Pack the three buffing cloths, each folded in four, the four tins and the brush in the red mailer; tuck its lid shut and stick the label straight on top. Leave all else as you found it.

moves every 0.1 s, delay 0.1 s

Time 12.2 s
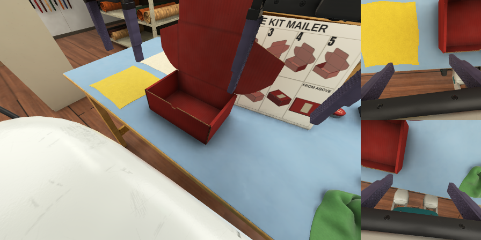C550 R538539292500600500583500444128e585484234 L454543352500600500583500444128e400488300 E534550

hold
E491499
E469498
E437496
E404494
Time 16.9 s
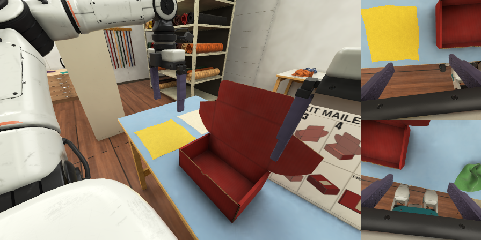C532 R553545276500600500567500425128e584490209 L486549355500600500567500425128e422494318 E549532

R500481500e500480500 L500481500e500480500
R500481500e500480500 L500481500e500480500
R500481500e500481500 L500482500e500481500
R500485500e501482500 L500485500e499483501
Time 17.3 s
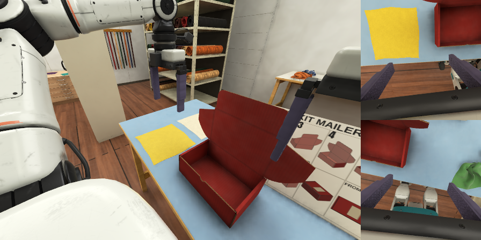C532 R553545276500600500567500425128e584490209 L486549355500600500567500425128e422494318 E549532

R500492500e502488500 L500492500e498488502
hold
hold
hold
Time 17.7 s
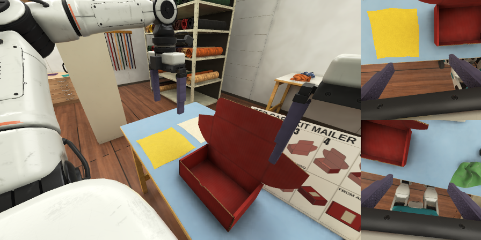C532 R553547276500600500567500425128e585492209 L486552355500600500567500425128e421496319 E549532

L500499500
hold
B500500502
B499500507
B498500514
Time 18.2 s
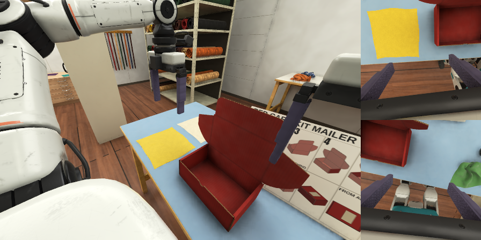C532 R553547276500600500567500425128e584492209 L486551355500600500567500425128e421496319 E549532

B497500522
R499500501 L499500500 B496500529
L499500500 B495500535
B495500542
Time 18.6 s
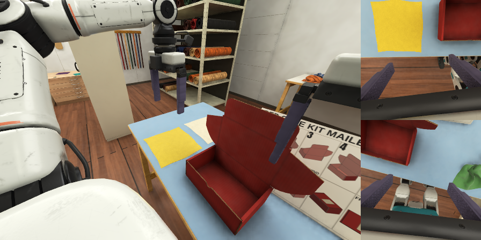C532 R553547276500600500567500425128e584492210 L486551355500600500567500425128e419496318 E549532

L499499500 B494500548
B493499554
L499500500 B492499559
B491499564
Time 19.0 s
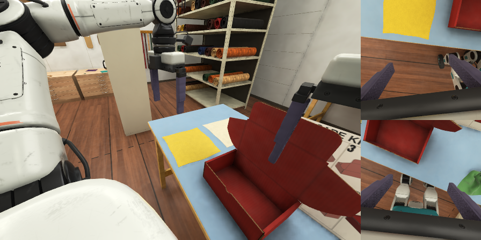C532 R553547276500600500567500425128e584492211 L486551355500600500567500425128e418496317 E549532

B491500568
R499500500 B491500572
B490499576
B490499579
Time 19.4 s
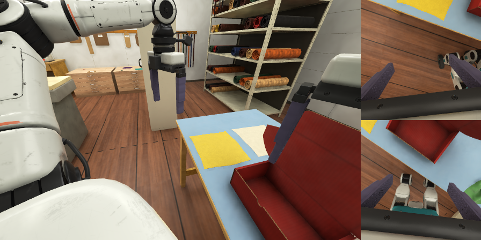C532 R553547276500600500567500425128e584492212 L486551355500600500567500425128e417496316 E549532

L499499499 B490499580
B489499582
B489499583
B489499583
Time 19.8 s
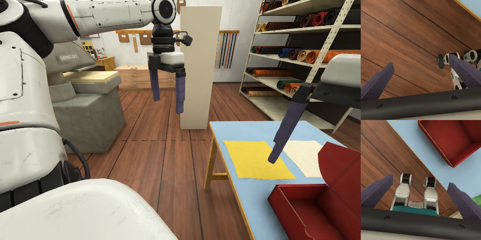C532 R553547276500600500567500425128e584492212 L485551355500600500567500425128e417496316 E549532

B489500582
B489500582
B490499580
B490499578
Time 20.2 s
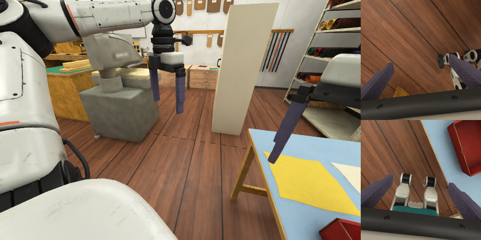C532 R553547276500600500567500425128e584492212 L485551355500600500567500425128e417496316 E549532

B490499575
B491499571
B491499567
L501500500 B492500563
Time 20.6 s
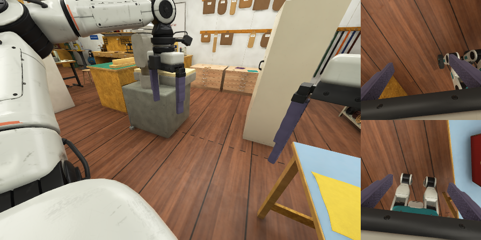C532 R553547276500600500567500425128e584492211 L485551355500600500567500425128e418496317 E549532

B493500558
B493500553
L501500500 B494500547
B495500540
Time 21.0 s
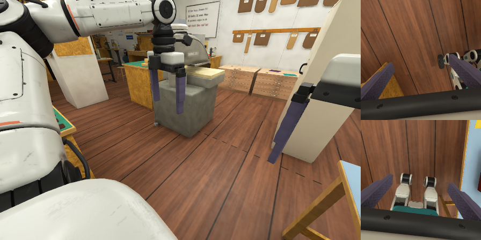C532 R553547276500600500567500425128e584492211 L485551355500600500567500425128e419496317 E549532

B495500533
R501500500 L501500500 B496500527
B497500521
B499500513
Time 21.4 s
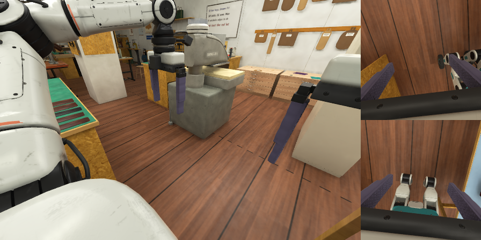C532 R553547276500600500567500425128e584492210 L486551355500600500567500425128e420496318 E549532

R501500500 L502500500 B500500506
B502500501
B508500500
B515500500
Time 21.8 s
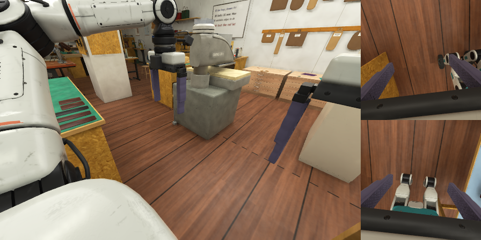C532 R553547276500600500567500425128e585492210 L486551355500600500567500425128e422496320 E549532

B523500500
B529500500
B536500500
B541500500
